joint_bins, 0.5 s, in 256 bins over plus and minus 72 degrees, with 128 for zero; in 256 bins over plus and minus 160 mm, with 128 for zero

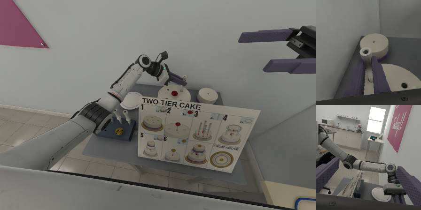R joints 46 49 -10 90 -42 88 -54, 440 -195 436, -5 100 -7, 100 6 4, 128. L joints 54 3 -30 56 72 -66 125, 646 -76 161, 24 -82 -52, -96 -28 0, 15. Torso joints 385. Base. Camera 146 10 548, 63 8 -77, 13 -99 0

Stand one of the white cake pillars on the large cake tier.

128 128 128 128 128 128 128 255 124 126 129 120 130 133 117 65 128 128 128 128
